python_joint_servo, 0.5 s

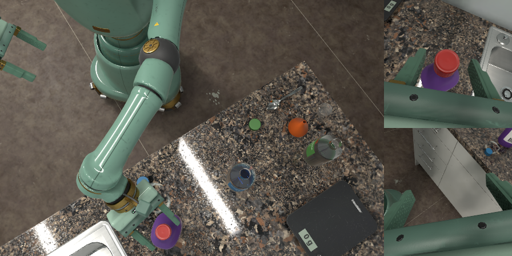R joints 78 44 -44 129 -105 83 -58, 399 -48 215, 9 79 -60, 88 22 42, 110. L joints 120 14 -115 31 -141 98 43, 743 380 259, 41 66 -63, 84 -54 -2, 66. Torso joints 281. Camera 702 436 1125, -23 -5 -97, -22 98 0
right.servo_j([1.361, 0.765, -0.767, 2.246, -1.829, 1.457, -1.017])
right.gripper.move(0.110)
left.servo_j([2.095, 0.242, -2.011, 0.547, -2.464, 1.705, 0.746])
left.gripper.move(0.066)
torso.move(0.281)

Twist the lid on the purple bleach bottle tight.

left.servo_j([2.105, 0.259, -2.016, 0.588, -2.469, 1.715, 0.762])
left.gripper.move(0.000)
